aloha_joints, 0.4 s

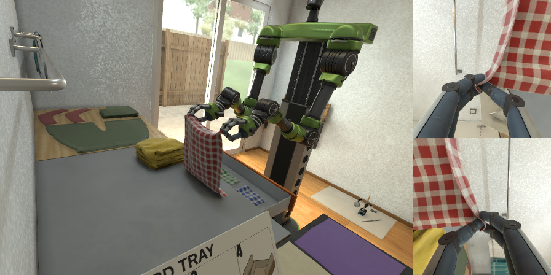R joints -22 11 109 -16 -76 19, 699 -64 1119, 100 0 -5, 5 0 100, 0, tips 0 -4 145, 12 3 148, -12 2 147. L joints -8 8 114 -6 -75 6, 700 168 1119, 100 0 -5, -5 1 -100, 0, tips 0 2 145, 12 -3 147, -12 -5 147. Torso joints 678. Base. Camera 1238 724 1382, -59 -72 -36, -80 59 12
[-0.132, 0.138, 1.984, -0.102, -1.301, 0.110, 0.00, 0.000, 0.002, 0.145, 0.012, -0.003, 0.147, -0.012, -0.005, 0.147, -0.377, 0.200, 1.902, -0.285, -1.322, 0.335, 0.00, 0.000, -0.004, 0.145, 0.012, 0.003, 0.148, -0.012, 0.002, 0.147, 0.678, 0.000, 0.000, 0.000]

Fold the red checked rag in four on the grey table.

[-0.125, 0.191, 1.888, -0.092, -1.329, 0.105, 0.00, 0.000, -0.028, 0.124, 0.012, 0.023, 0.131, -0.012, 0.021, 0.131, -0.357, 0.250, 1.806, -0.250, -1.341, 0.324, 0.00, 0.000, 0.028, 0.123, 0.012, -0.025, 0.131, -0.012, -0.023, 0.131, 0.678, 0.000, 0.000, 0.000]
